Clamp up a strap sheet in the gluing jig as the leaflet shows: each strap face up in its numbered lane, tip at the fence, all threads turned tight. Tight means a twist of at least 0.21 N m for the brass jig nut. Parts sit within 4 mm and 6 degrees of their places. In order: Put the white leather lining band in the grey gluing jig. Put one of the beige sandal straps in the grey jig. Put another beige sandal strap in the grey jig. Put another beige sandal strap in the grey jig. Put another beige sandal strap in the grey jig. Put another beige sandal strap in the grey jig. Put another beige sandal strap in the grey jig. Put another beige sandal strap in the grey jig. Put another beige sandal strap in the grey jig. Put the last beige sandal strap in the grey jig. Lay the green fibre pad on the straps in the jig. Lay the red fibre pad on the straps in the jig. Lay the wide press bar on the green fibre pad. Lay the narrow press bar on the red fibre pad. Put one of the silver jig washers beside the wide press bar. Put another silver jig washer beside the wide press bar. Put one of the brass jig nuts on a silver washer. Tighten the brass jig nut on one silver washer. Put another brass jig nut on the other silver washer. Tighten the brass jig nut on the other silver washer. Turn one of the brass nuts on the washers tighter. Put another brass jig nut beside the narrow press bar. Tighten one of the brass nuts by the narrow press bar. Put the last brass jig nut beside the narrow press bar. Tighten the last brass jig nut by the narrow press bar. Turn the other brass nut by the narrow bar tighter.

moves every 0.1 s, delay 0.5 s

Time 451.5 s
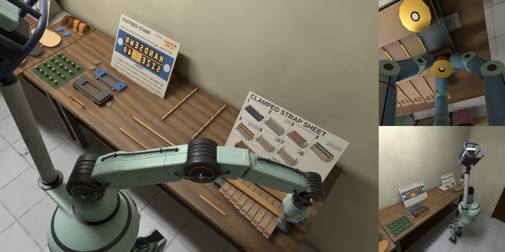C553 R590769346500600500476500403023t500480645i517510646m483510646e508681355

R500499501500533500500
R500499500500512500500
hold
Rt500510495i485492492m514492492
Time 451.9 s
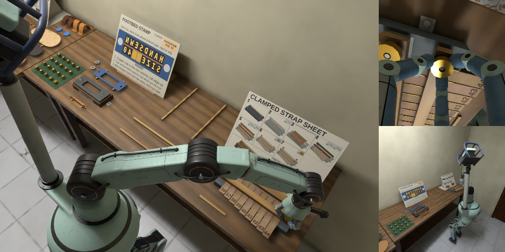C553 R590769346500600500409500458023t500481645i517510646m483510646e508681355

Rt500505498i491495496m509495496
Rt500502499i497498499m503498499
R500499500500499500500t500499500i501500500m499500500
R500500500500497500500t500497500i502501500m497501500
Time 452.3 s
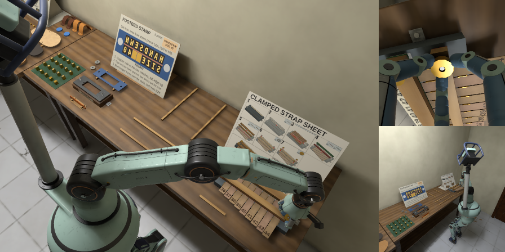C553 R590769346500600500401500487023t500481645i517510646m483510646e508681355

R500500500500492500500t500497500i502501500m497501500
R500500500500473500500
R500500500500453500500t500499500m499501500
R500500500499443500500t500499500i502501500m499501500
R500500500499442500500m499501500
R500500500500441500500t500498501
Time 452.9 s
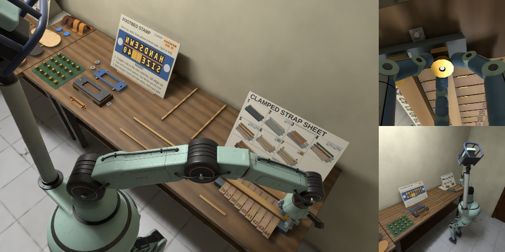C553 R590769346500600500401500483028t500478646i519512647m481511646e508681355

R500500500500442500500m499501500
R500500500499442500500i501500500
R500500500499442500500
R500500500500442501500
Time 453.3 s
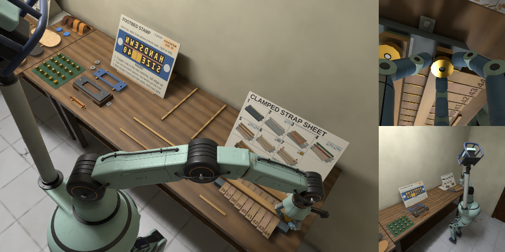C553 R590769346500600500436500423032t500476646i521512647m479512646e507681355

R500500500500441501500
R500500500500441500500
R500500500499442500500
R500500500499442500500
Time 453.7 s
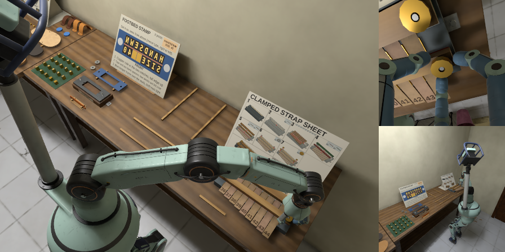C553 R590769346500600500519499402035t500474647i522513647m478513646e507680355

R500500500500442500500
R500500500500442500500
R500500500499442500500
R500500500499442500500
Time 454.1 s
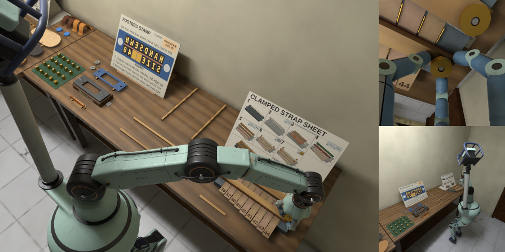C553 R590769346500600500588500453035t500474647i523513647m478513646e507680355

R500500500499441501500
R500500500499442501500
R500500500499442500500
R500500500500441500500
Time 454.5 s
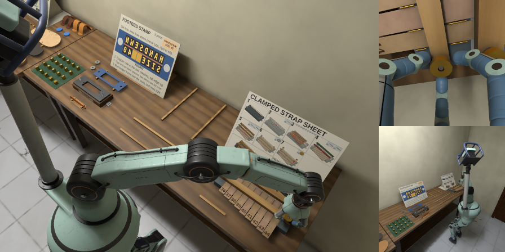C553 R590769346500600500592499538035t500474647i523513647m478513646e507680355

R500500500500441500500
R500501500499441500500
R500500500499442500500
R500500501500442500500
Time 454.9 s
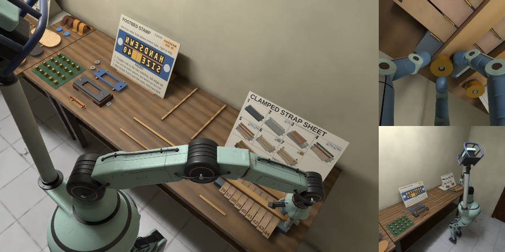C553 R590769346500600500529500596035t500474647i523513647m478513646e508681355

R500500500500446500500
R500500500499466500500
R500500500500488500500
R500500500500498500500
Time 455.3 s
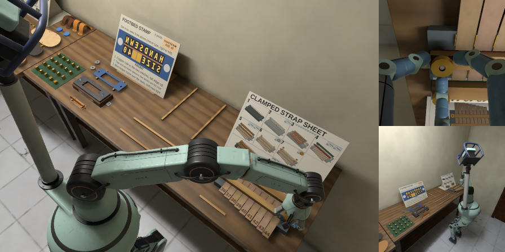C553 R590769346500600500444500583035t500474647i523513647m478513646e508681355

hold
Rt500505500i495498500m504498500
hold
R500500500500501500500t500505500i495497500m504498500
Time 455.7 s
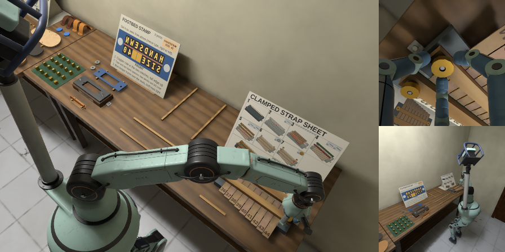C553 R590769346500600500406500534035t500474647i523513647m478513646e508681355

Rt500502500i498499500m502499500
R500500500500501500500t500504498i494496497m505497498
R500500500500502500500t500508496i489494494m510494495
R500500500500507500500t500510495i486492492m512493493
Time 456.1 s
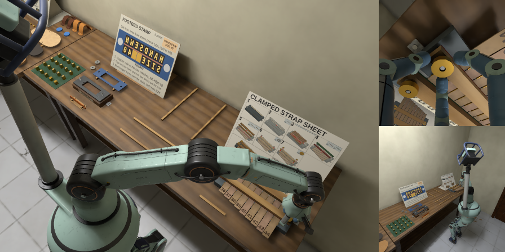C553 R590769346500600500406500533032t500477647i521512647m479512647e508681355

R500500500500527500500i487493493
R500500500501547500500
R500499501501556499500t500509496i486493493m511493494
R500499501500559500500t500511495i484492492m513492493
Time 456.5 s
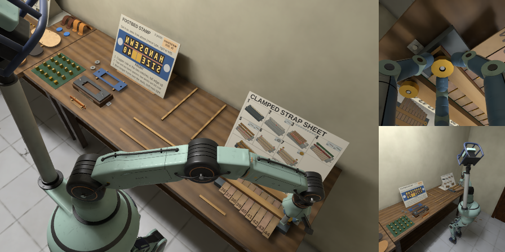C553 R590769346500600500406500535026t500480646i518511647m482511646e508681355

R500499501500559500500t500513494i483491491m515490492
R500499500501558500500i482491491
R500499500501559500500
R500500501501559500500
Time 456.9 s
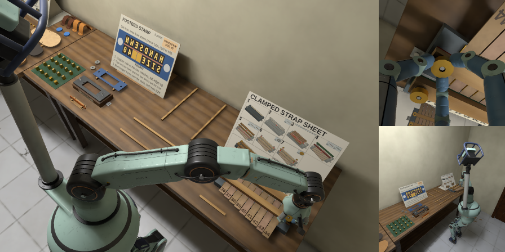C553 R590770346500600500434500575024t500480646i518510646m483510645e507681355

R500500501500559499500
R500499501500558500500
R500499501501558500500
R501500500501558499500
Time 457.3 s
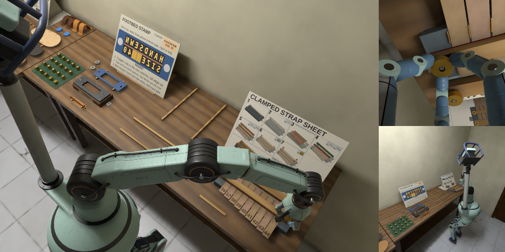C553 R590769346500600500517500599023t500480646i518510646m483510645e508681355

R500499500501559499500m517491491
R500499500501559500500
R501500500501559500500
R501500501500559500500
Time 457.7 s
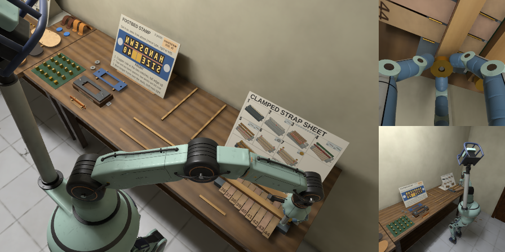C553 R590770346500600500587500549023t500480646i517510646m482509646e508681355

R500499501500558500500
R500500500501558499500
R500500500501559499500
R500499501500558500500
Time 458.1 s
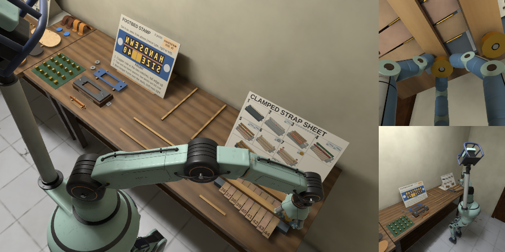C553 R590770346500600500593500463023t500480646i517510646m483509646e508681355

R501500501500558500500
R501500500501558500500
R500499500501558499500
R500500500500558500500
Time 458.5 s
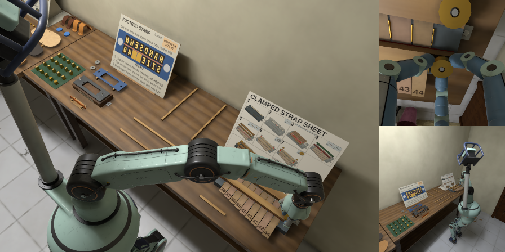C553 R590770346500600500530500405023t500480646i517510646m483510646e507680355

R500500500500559500500
R500500500500555500500
R500500500500534500500
R500500501500512500500
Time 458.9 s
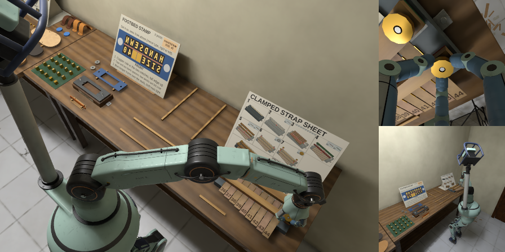C553 R590770346500600500445500416023t500481646i517510646m483510646e507681355

Rt500511495i486492492m514492492
Rt500508496i488493494m511493494
R500499500t500507497i490494495m509495496
Rt500502499i496498499m503498499
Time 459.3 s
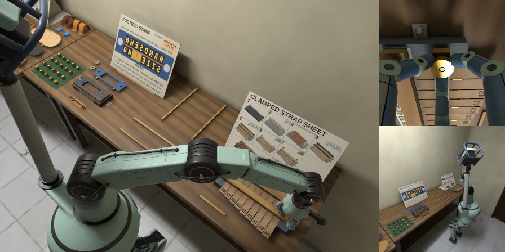C553 R590770346500600500401500483023t500481646i517510646m483510646e508681355

R500500500500499500500t500499500i500501500m499501500
R500500500500497500500t500497500i502502500m497502500
R500500500500492500500t500497500i503502500
R500500500500473500500m498501500
R500500500500453500500
R500500500500444500500t500499500m498501500
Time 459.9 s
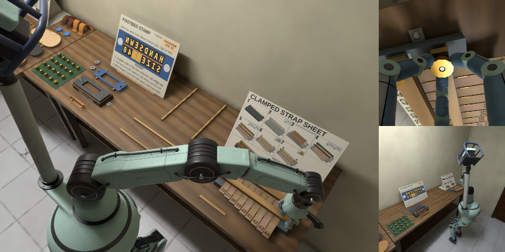C553 R590770346500600500401500487025t500480646i518510647m483510646e508681355

R500500500499442500500t500498501i501500500
R500500500499442500500m498501501
R500500500500442500500
R500500500500442500500t500499500
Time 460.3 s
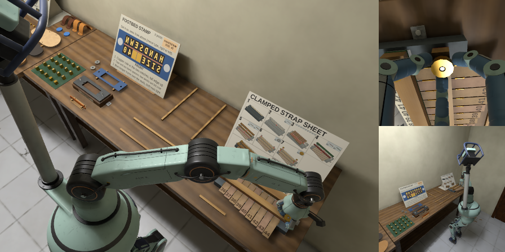C553 R590770346500600500409500458031t500477646i521512647m480512646e508681355

R500500500499442500500
R500500500499442501500
R500500500500443501500
R499501499500443500500
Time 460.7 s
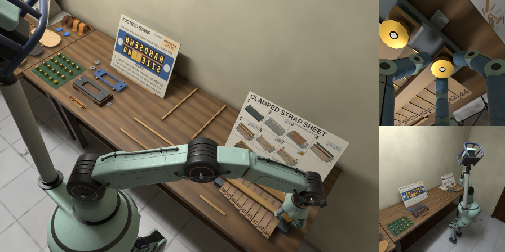C553 R590770346500600500474500403035t500475647i522512647m478513646e507681355

R500500499499442500500
R500500500499441500500
R500501501500442500500
R500500500499443500500
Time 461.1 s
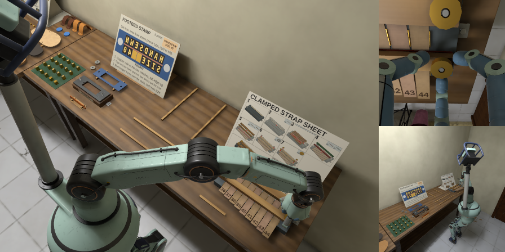C553 R590769347500600500558500419036t500474647i522512647m477513647e508681355

R500500499499442500500
R500500500499442501500
R500500500499442501500
R500500500500442500500
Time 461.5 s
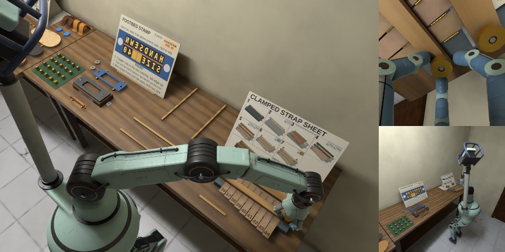C553 R590769346500600500600500493036t500474647i522512647m477513647e507680355

R500500500500442500500
R499500499499442500500i502496500
R498500498499442500500i506491500
R498500498499442500500i507491500
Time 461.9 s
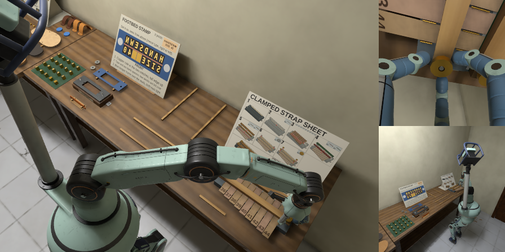C553 R590770346500600500569500573036t500474647i522513647m477513647e508681355

R500501500499441500500i504496500
R500500501499441500500i502500500
R500500500499446500500i500502500
R500500500499467500500i499502500
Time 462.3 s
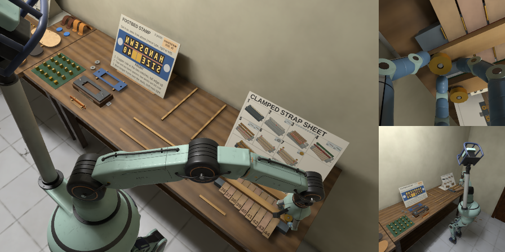C553 R591770347500600500488500599035t500474647i519516646m477513647e507681355

R500500500500488500500
R500500500500498500500
hold
Rt500505500i496498500m505497500
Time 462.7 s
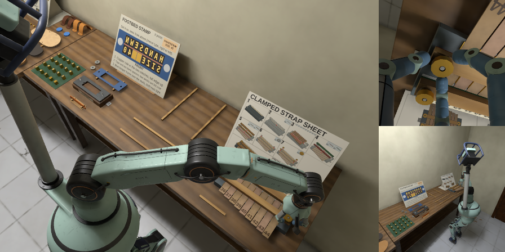C553 R590770346500600500416500554036t500474647i524511646m477513647e507681355

hold
R500499500t500505500i496498500m505497500
R499499499500501500500t500505500i496498500m505497499
R499499499i498499500m501499499
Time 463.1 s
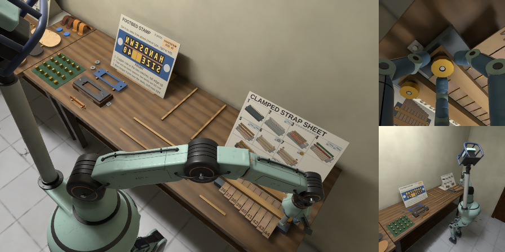C553 R590770346500600500407500537036t500474647i523513646m477513647e507681355

Rt500511495i486492493m516491492
R499499500500501500500t500522487i473485482m529484480
Rt500523487i473485482m529484481
R500499500500505500500
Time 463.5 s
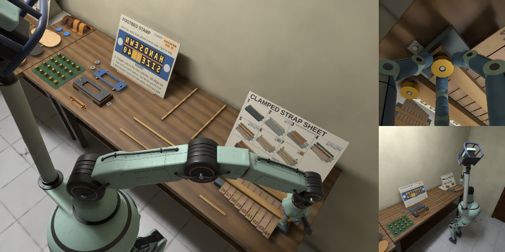C553 R590769346500600500407500537028t500479647i520511647m481511647e507680355

R500499499500522500500t500526485i470483478m532482476
R499499499501540500500t500525485
R499499500501549500500t500522487i473485482m528484480
R499499500500551500500t500525485i470484479m531482477
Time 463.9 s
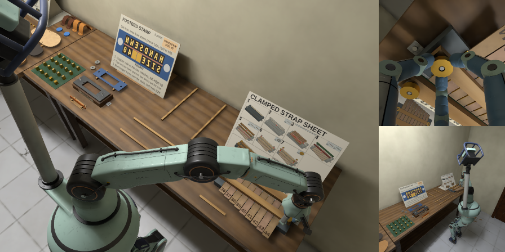C553 R590769346500600500408500538023t500481646i517509646m483509646e507680355

R499498500500551500500t500527483i467482475m534480473
R499498500501550500500t500528482i466481473m535479471
R499499500501550500500
R499499500500551500500
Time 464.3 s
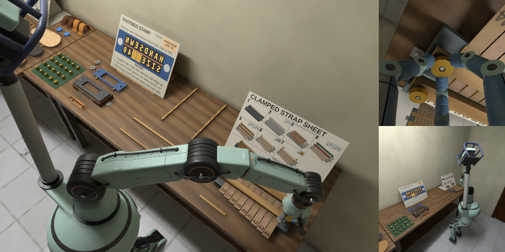C553 R590770346500600500431500572022t500481646i517509645m484510646e507680355

R499498500500551500500
R500498500501550500500
R500498500501550500500
R500498501500551500500
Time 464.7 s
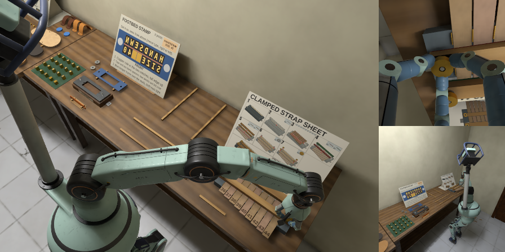C553 R590770346500600500500500600022t500482645i517510645m484510646e507680355

R500499501500550500500
R500499500501547499500
R500498500501529499500
R500498500500510500500t500526485i467483476m532479475
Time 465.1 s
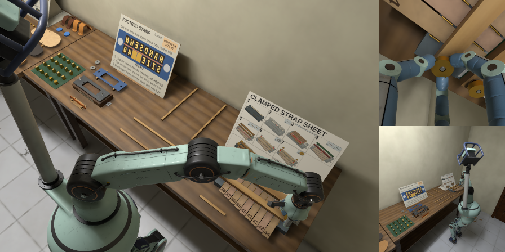C553 R590770346500600500570500572022t500482645i517510645m484510646e507681355

Rt500521489i472486482m526482481
Rt500524486i469485478m529480477
R500499500500502500500t500528482i465482472m534478471
R500499500500517500500
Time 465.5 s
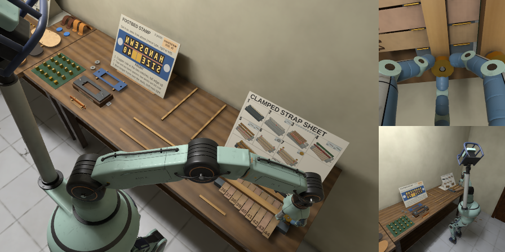C553 R590770346500600500600500510022t500482645i518509645m484510646e507680355

R500499500500533500500i465482473
R500499500501541500500t500526485i467484476m532479475
R500499500501539500500t500520489i473487483m525482482
R501500500500524500500t500521489i472487482m526482481
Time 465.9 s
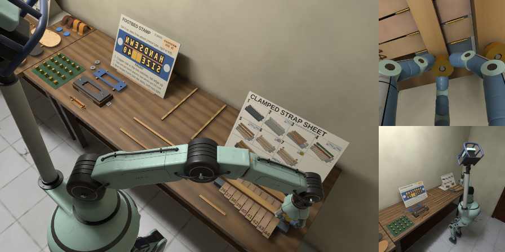C553 R590770346500600500600500506022t500481646i518509646m484510646e507680355

Rt500524486i468485478m529480477
Rt500527484i465484475m532478474
Rt500529482i465483472m534478471
R500499500500502500500i465483473m534478472
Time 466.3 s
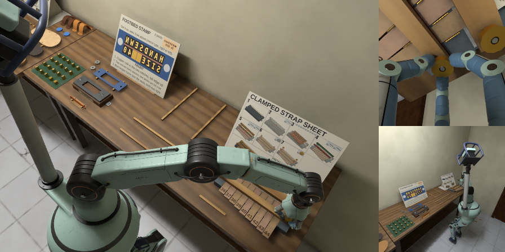C553 R590770346500600500591500459022t500481645i518509646m484510646e507681355

R500499500500513500500
R500499500500522499500
R500499500500517499500
hold
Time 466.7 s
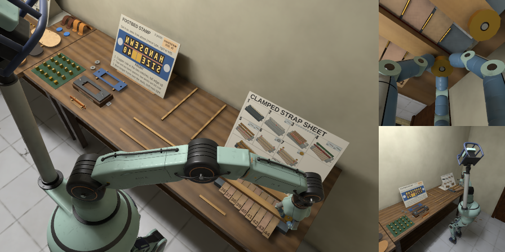C553 R590770346500600500584500446022t500481646i517509645m484509646e508681355

hold
R500499500500513500500
R501499500501524500500
R501499500501517500500
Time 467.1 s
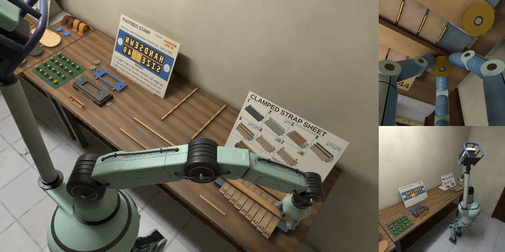C553 R590770346500600500571500430022t500481646i518509645m484510646e507680355

R500499500500507500500
hold
hold
R501499500500508500500i463485473m532476472
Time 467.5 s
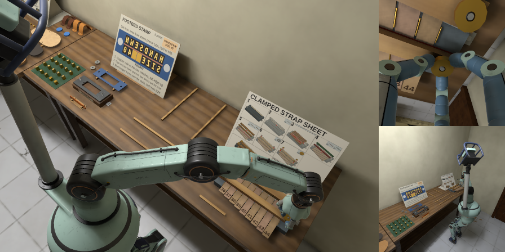C553 R590770346500600500560500420022t500481646i517509645m484510646e507681355

R501499500500516500500
R501499500500519499500
R501499500500518499500
R501499500500512500500
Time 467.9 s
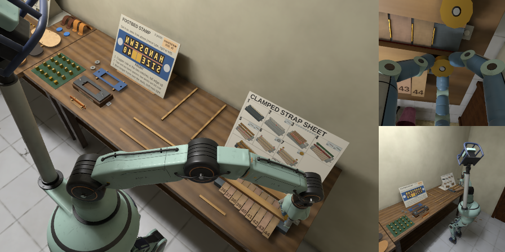C553 R590770346500600500551500414022t500481646i518508645m485510646e507681355

Ri463486472m531475472
hold
hold
R501499500500506499500
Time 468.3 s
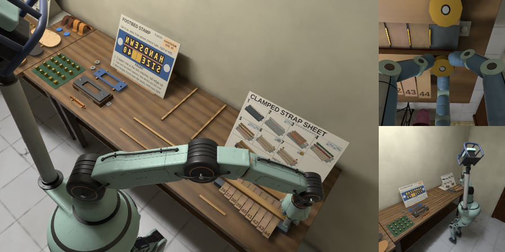C553 R590770346500600500532500405022t500481646i518508645m485510646e507680355

R501499500500511499500i462487472m530473472
R501499500500513500500
R501499500500512500500
R501499500500508500500
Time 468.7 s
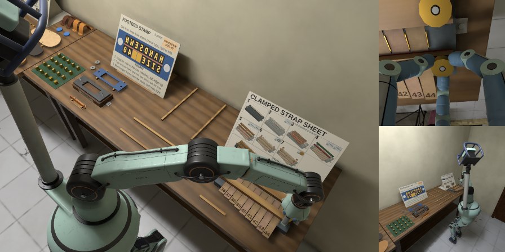C553 R590770346500600500525500403022t500481646i519508645m485511646e508681355

hold
hold
R500499500500509499500
R500499500500517499500
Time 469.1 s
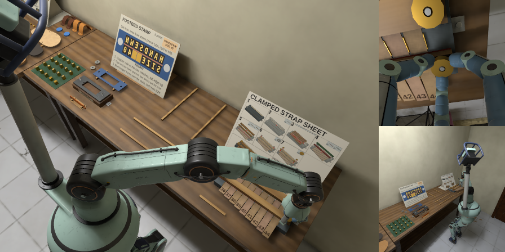C553 R590770346500600500511500401022t500481646i518509645m484510646e507681355

R500499500501519500500
R501499500501518500500
R501499499500512500500i461488472m529472472
hold
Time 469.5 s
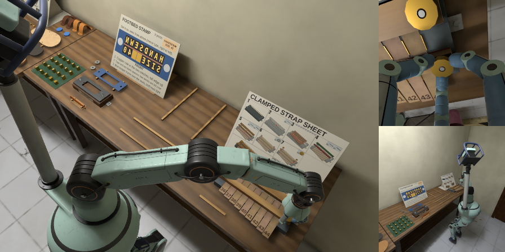C553 R590770346500600500506500400022t500481646i517509645m484509646e507680355

Ri461491472m528469471
hold
Ri462492473m529468471
hold
